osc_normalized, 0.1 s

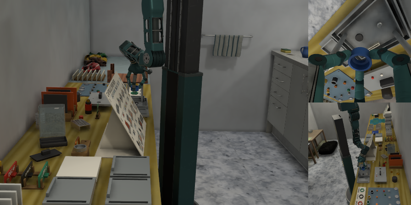R 30 -246 118, -1 -18 -98, 100 -7 1, 38, tips 0 -27 152, 25 14 151, -24 14 151. Base. Camera 936 1643 620, -46 -84 -27, -88 47 3

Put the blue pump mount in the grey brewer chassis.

[-0.015, 0.002, -0.099, -0.008, 0.004, -0.007, 0.68, 0.000, 0.000, 0.000, 0.000, 0.000, 0.000, 0.000, 0.000, 0.000, 0.000, 0.000, 0.000]
